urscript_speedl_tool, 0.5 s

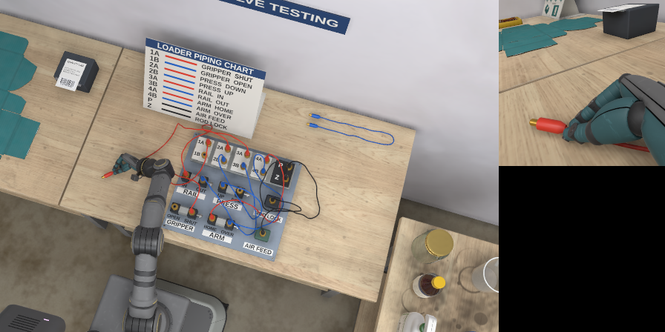R -445 1954 570, -71 62 -34, -43 0 90, 0, tips 14 34 106, 14 47 106, 6 37 61. Base. Camera 1957, 2 96 29, 100 -2 0

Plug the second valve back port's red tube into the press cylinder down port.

speedl(in_tool([0.000, 0.000, 0.000, 0.00, 0.00, 0.00]), a=5)
rq_move(254)
set_thumb([0.000, 0.000, 0.000])
set_index([0.000, 0.000, 0.000])
set_middle([0.000, 0.000, -0.008])
set_base([0.000, 0.000, 0.000])
